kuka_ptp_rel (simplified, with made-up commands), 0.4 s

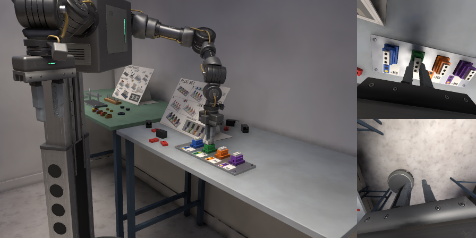R joints 40 120 -53 127 -69 13 -47, 201 -595 342, 0 1 -100, -44 -90 0, 28. L joints 82 11 -122 85 -56 -6 33, 502 128 69, 0 1 -100, 75 -67 0, 15. Torso joints 915. Base. Camera 570 -1163 503, -16 95 -26, 99 17 2

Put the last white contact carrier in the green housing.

R: PTP_REL {A1 0.01, A2 0.03, A3 0.06, A4 0.12, A5 -0.02, A6 0.00, A7 0.11}
L: PTP_REL {A1 -0.76, A2 -0.27, A3 -0.23, A4 -1.25, A5 0.51, A6 -0.02, A7 -0.76}
L: GRIP(0.0)
